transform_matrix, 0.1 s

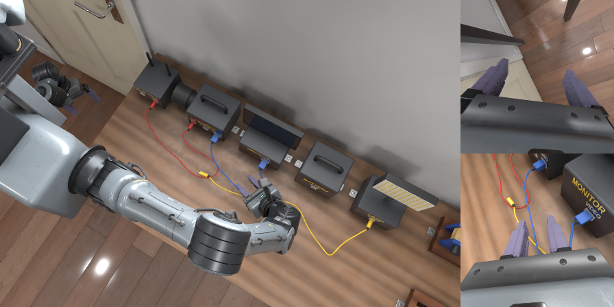R 249 -489 970, 30 72 -63, 92 -38 0, 34. L 253 206 777, 4 -33 -94, -79 57 -23, 94. Base. Camera 20 -575 2110, 24 15 -96, 50 -87 -1
right matrix: 0.244 0.923 0.296 0.249 0.583 -0.384 0.716 -0.489 0.775 -0.002 -0.632 0.970; gripper: 0.034
left matrix: -0.614 -0.789 0.040 0.253 -0.754 0.571 -0.325 0.206 0.234 -0.229 -0.945 0.777; gripper: 0.094
base: 0.000 0.000 0.000

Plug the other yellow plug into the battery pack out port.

right matrix: 0.150 0.972 0.181 0.244 0.614 -0.235 0.754 -0.460 0.775 -0.002 -0.632 0.961
left matrix: -0.614 -0.789 0.040 0.253 -0.754 0.570 -0.326 0.206 0.234 -0.230 -0.945 0.777
